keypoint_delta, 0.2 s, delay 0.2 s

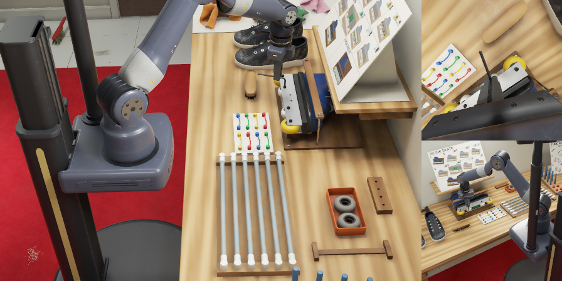R 177 1024 1578, -4 100 0, 39 1 92, 4. Base. Camera 1144, -2 63 78, 100 4 0

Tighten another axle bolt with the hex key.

R501501503500499509502499498 B500500500
